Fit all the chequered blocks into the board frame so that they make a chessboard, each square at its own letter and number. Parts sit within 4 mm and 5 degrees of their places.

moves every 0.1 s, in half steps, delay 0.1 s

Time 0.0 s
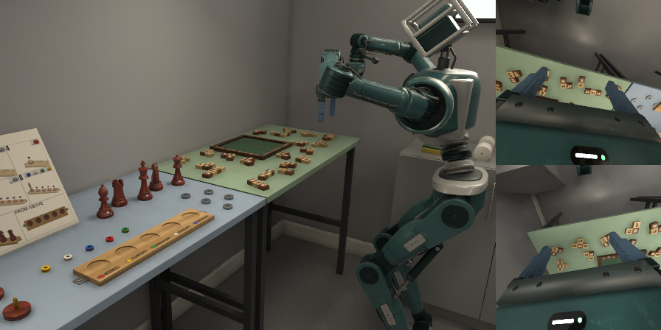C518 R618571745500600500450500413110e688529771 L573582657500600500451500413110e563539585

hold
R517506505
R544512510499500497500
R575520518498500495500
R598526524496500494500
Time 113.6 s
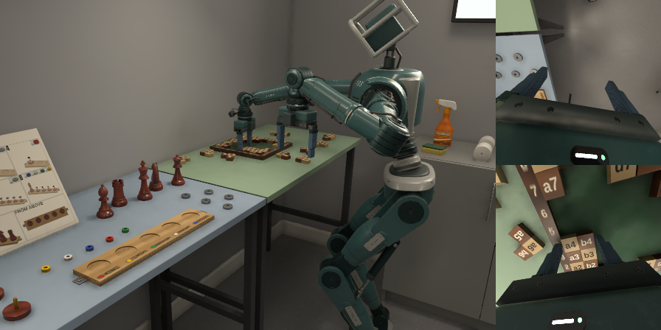C518 R497633732501600499553500585064e569566748 L535590568500600499567499426110e587566525

R540464528500522500500
R566470545500536500500
R590484560500550500509
R602494567498556499500
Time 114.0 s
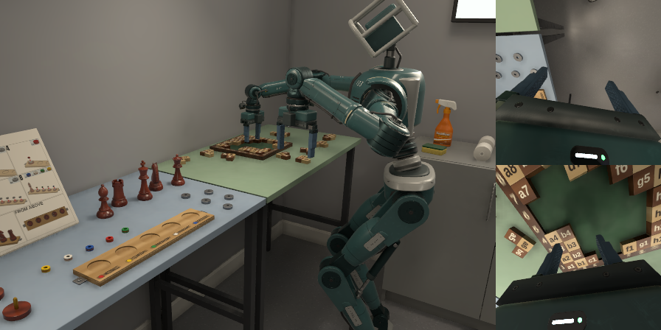C518 R508626739500600499570501571064e577561759 L535590568501600499567499426110e587566525

R607498571498558499500
R607500571499560497500
R607502571499560497500e608490558
R611502573501560498500
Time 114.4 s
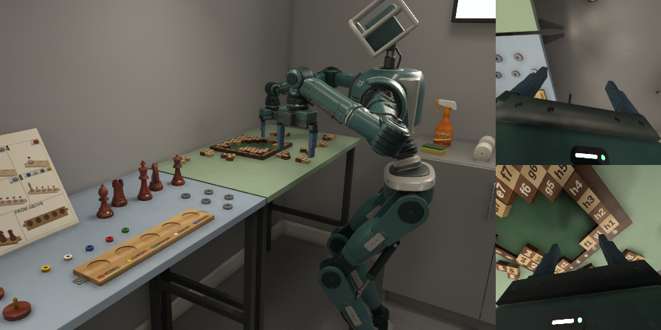C518 R531625755499600499594501535073e599559778 L535590568501600499567499426110e587566525

R609500572500560500500
R607500571498560499500
R607502571499558497500
R609502572501558498500
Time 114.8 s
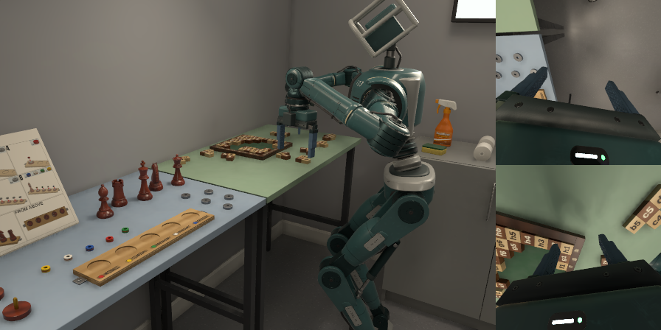C518 R554625770499600499599501490073e624559787 L535590568501600499567499426110e587566525

R607500571501558498500
R607500571500560500500
R607502571500560500500
R605504570501558498500
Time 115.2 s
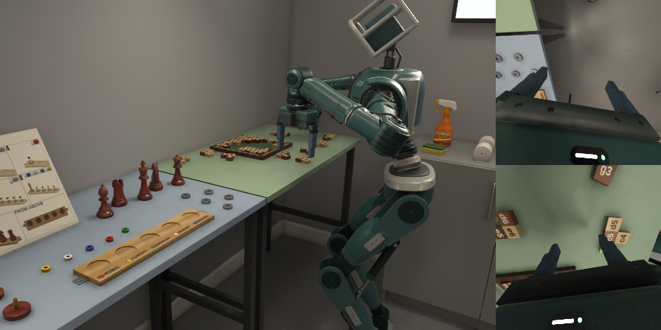C518 R578625786498600500585502448073e650561786 L535590568500600499567499426110e587566525

R605506570499556497500
R595508564500552500500e575512466
R580508553500544500500e557516472
R554508536501530498500e536506482
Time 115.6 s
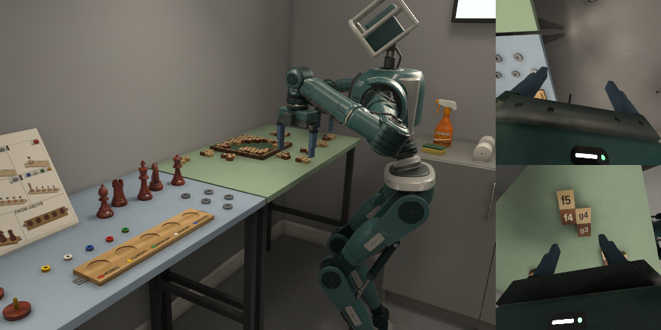C518 R599627800499600500557501418073e670562780 L535590568500600499567499426110e587566525

R533508520501516498500e517502490
R514506508501506498500e505498498
R503504503500502500500e500496500
R500504500
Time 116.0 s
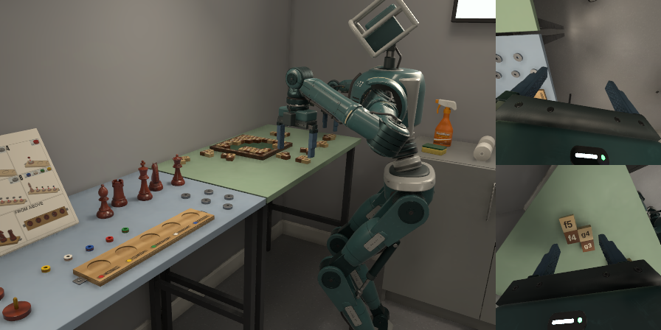C518 R605628804500600501548501412073e675563777 L535590568500600499567499426110e587566525

R498502499
hold
hold
R500508500
R501516498
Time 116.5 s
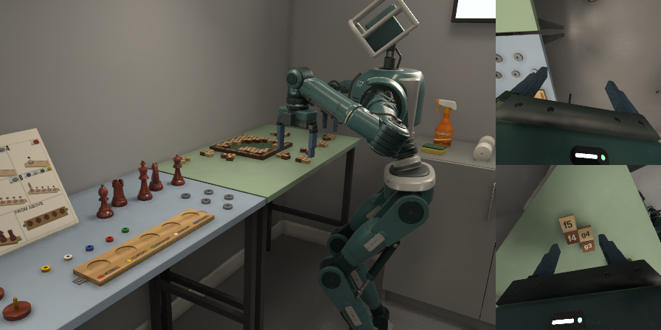C518 R605628804499600501547501412073e675563777 L535590568500600499567499426110e587566525

R501524498500498500500
R500526500
R500526500
R500524500
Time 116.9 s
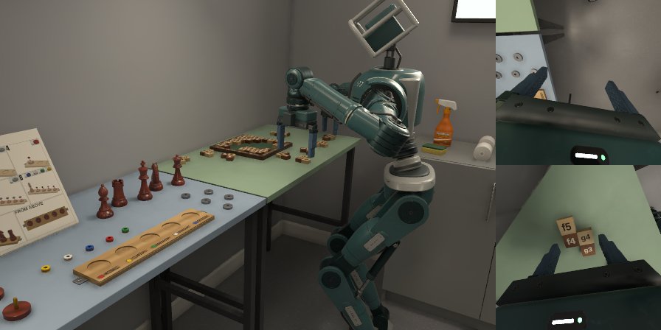C518 R605633804499600500548501412073e675563778 L535590568500600499567499426110e587566525

R500516500
R500508500
R500504500
hold
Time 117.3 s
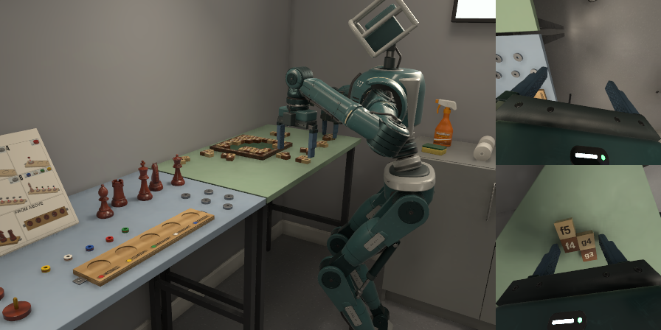C518 R605637804499600500548501412073e674562778 L535590568500600499567499426110e587566525

hold
R500500500500500500474
hold
hold
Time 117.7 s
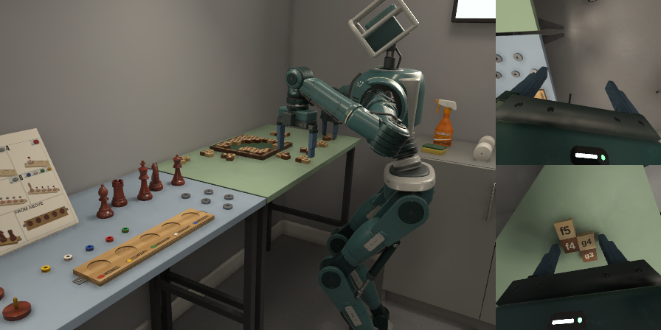C518 R605637804499600500548501412072e674562778 L535590568500600499567499426110e587566525

hold
hold
hold
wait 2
R500488500
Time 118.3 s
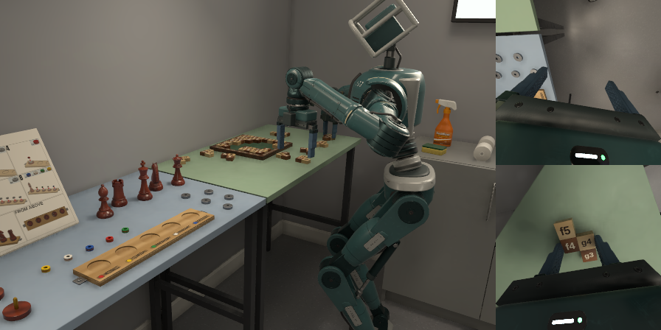C518 R605637804499600500548501412059e674562778 L535590568500600499567499426110e587566525

R496478498500498500500
R480470490500488500500
R458464482500472500500
R431464469499452497500
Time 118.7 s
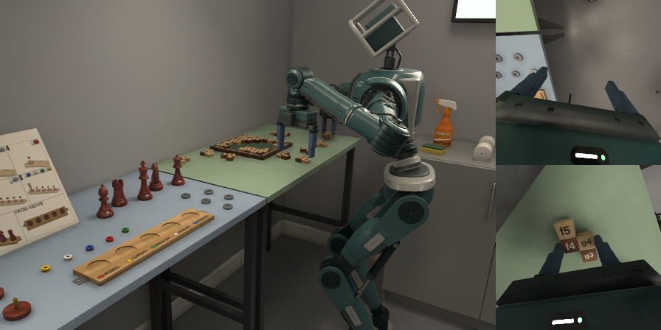C518 R601631802499600501557501418059e672562779 L535590568500600499567499426110e587566525

R407468459498438499500
R394478453500430500500
R388486451500426500500
R390494452500426500500e397492522
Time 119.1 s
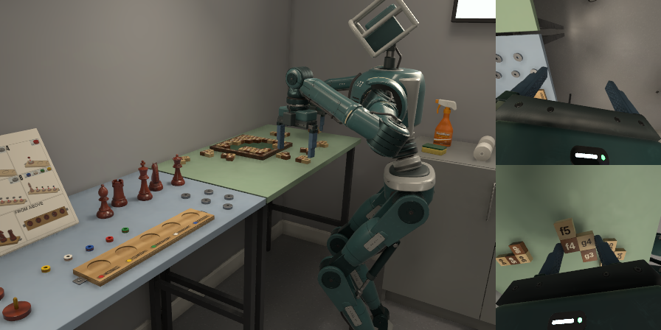C518 R582626793500600500587500451059e659561784 L535590568500600499567499426110e587566525

R391498450499426502500e395486512 Le503496497
R391500450499426502500
R388498451501426503500
R388500451500426500500
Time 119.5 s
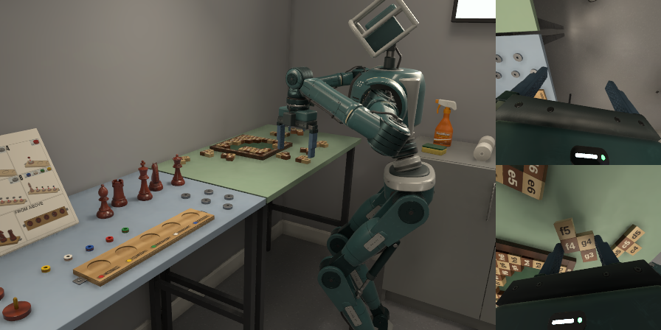C518 R558626782500600499600500505059e635559788 L535590568500600499567499426110e587566525

R390500452500426500500
R390502452499426502500
R392504452501428503500
R403506457501434503500
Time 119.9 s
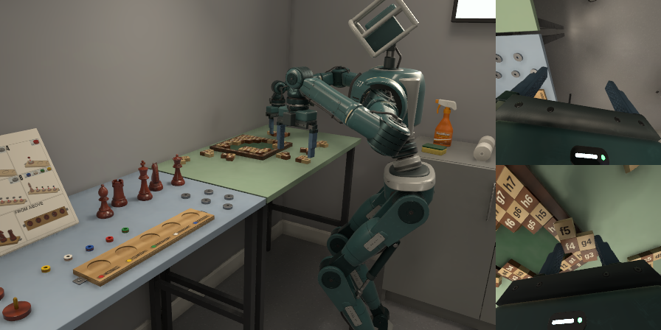C518 R533626772501600499582500558059e610559783 L535590568500600499567499426110e587566525

R416506462499444502500
R443506476499462502500
R469504487502478501500
R488506497502490501500
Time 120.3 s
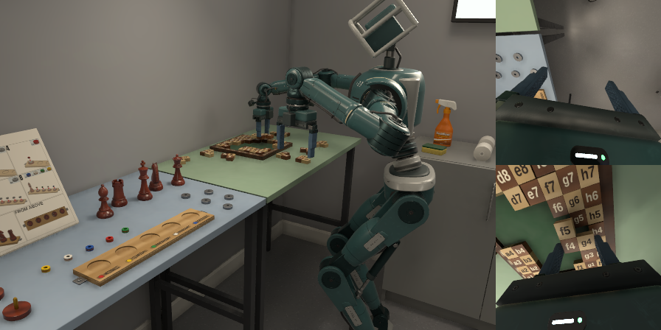C518 R518628764501600499556501583059e592561773 L535590568500600499567499426110e587566525

R497508501
R499508502
R502506501
hold
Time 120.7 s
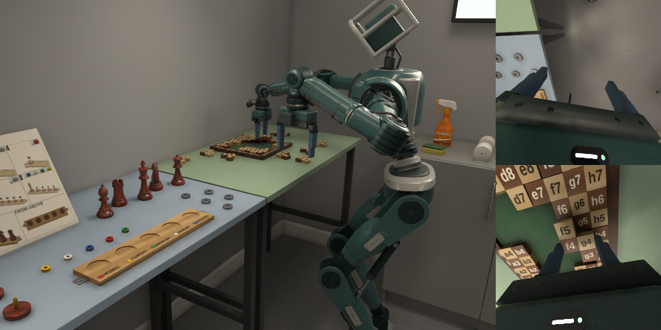C518 R517629764500600499553500585059e591562772 L535590568500600499567499426110e587566525

hold
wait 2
R501502498497500501500
R501506498
R501508498
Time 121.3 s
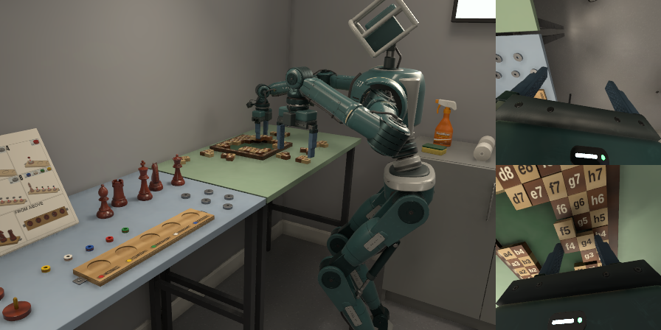C518 R517629764500600499553501585059e591562773 L535590568500600499567499426110e587566525

R501506498
R500506500
R500508500
R499508502
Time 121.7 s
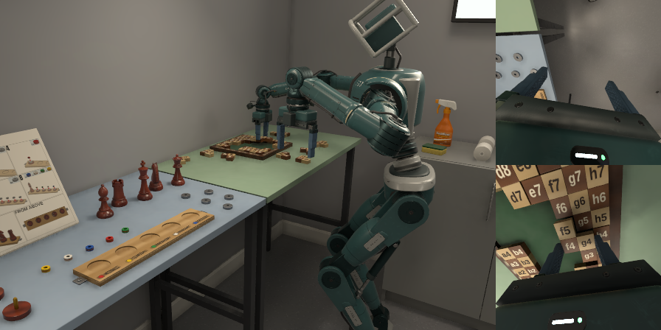C518 R517631764500600498553501585059e591563773 L535590568500600499567499426110e587566525

R498508504
R499508502
R500508500e494494498
R499504502e494496498
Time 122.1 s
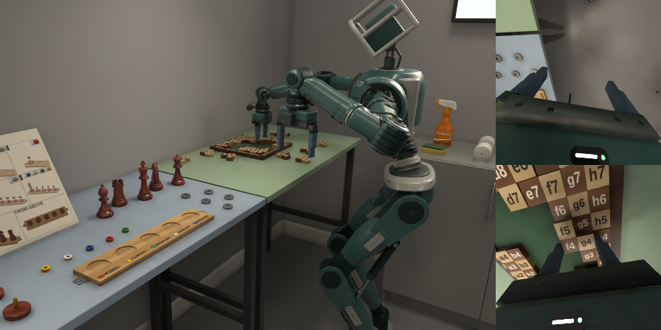C518 R517633764500600498553502585059e591564772 L535590568500600499567499426110e587566525

hold
hold
R499502502500502500510
R500502500500502500506
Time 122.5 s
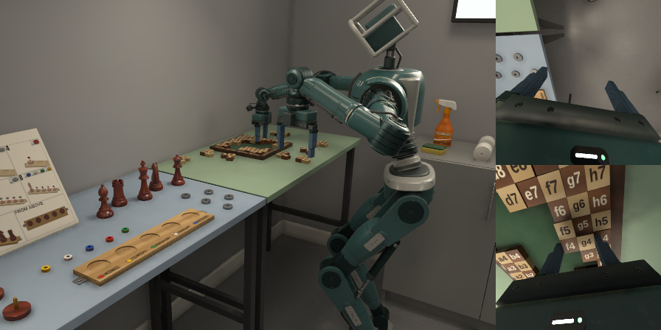C518 R517633764500600498553501585059e590563772 L535590568500600499567499426110e587565525

R500500500500500500500
R500500500
hold
hold
R500490500
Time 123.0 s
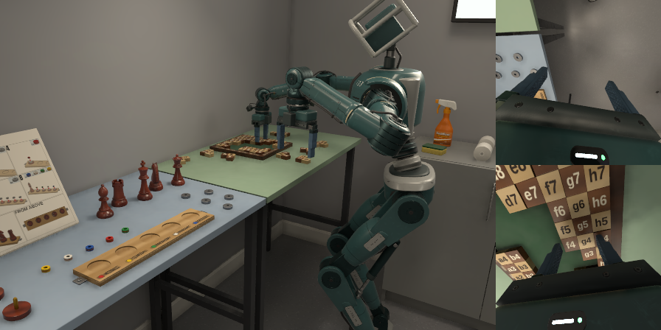C518 R517634764500600498554501584065e590563772 L535590568500600499567499426110e587565525

R503478497
R513468484
R526468463
R543476438500502500500
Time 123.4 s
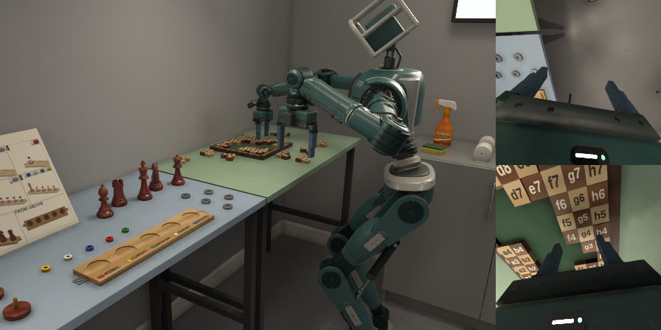C518 R519629762500600498554501584065e592561773 L535590568500600499567499426110e587565525

R560486419500504500509
R569494408
R571498404501504498500
R572500402e507488503
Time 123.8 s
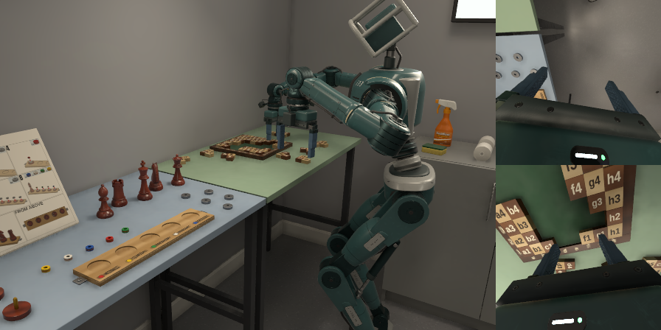C518 R532626744499600499555501583074e598559777 L535590568500600499567499426110e587565525

R572502400498504499500
R572504400498504499500
R571504404
R565508412501502498500
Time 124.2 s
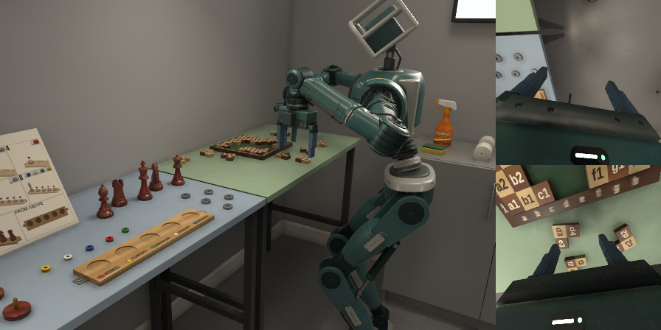C518 R548626722499600499558501582074e599557778 L535590568500600499567499426110e587566525

R553510425501504498500
R537510448
R521506472
R509506489498500499500
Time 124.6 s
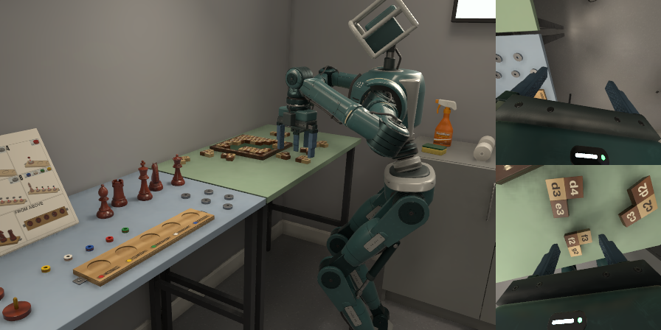C518 R558628708500600500559500580074e593558774 L535590568500600499567499426110e587566525

R502506496
R500504500
R500502500
hold
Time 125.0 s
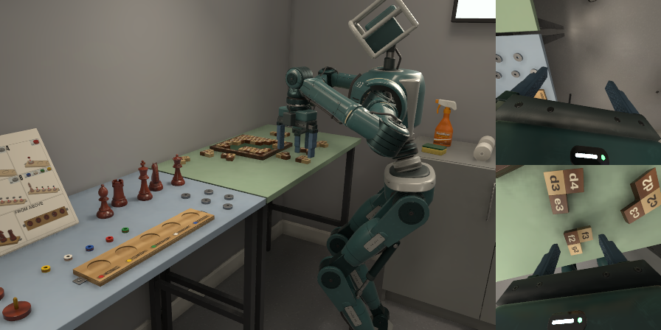C518 R559629708500600499559501580074e593559774 L535590568500600499567499426110e587566525

hold
R500508500
R500516500
R502522501
R502526501
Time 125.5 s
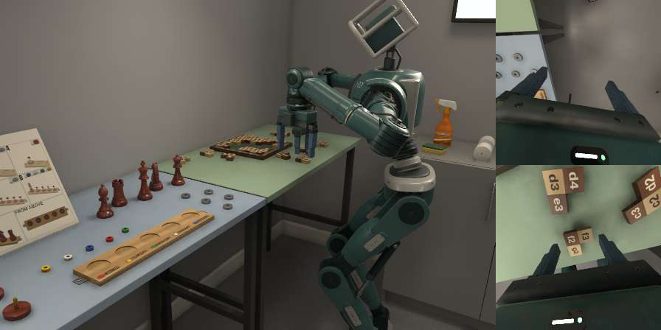C518 R559630708500600499559501580074e592560774 L535590568500600499567499426110e587566525

R500528500
R500522500
R500516500
R500510500
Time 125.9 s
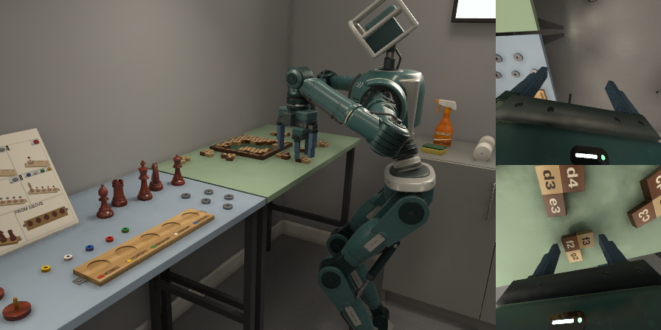C518 R559636708500600499559501580074e592563773 L535590568500600499567499426110e587566525

hold
hold
R500500500500500500474
hold
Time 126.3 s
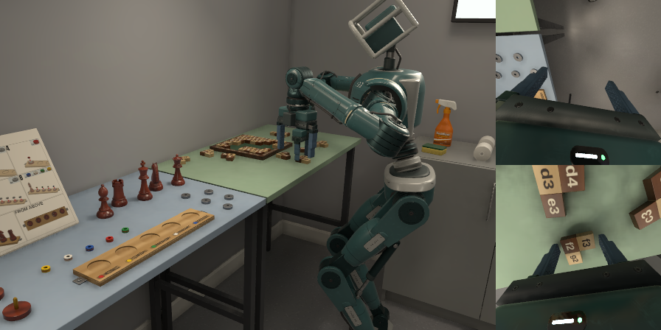C518 R559637708500600499559501580074e592564773 L535590568500600499567499426110e587566525

hold
hold
hold
hold
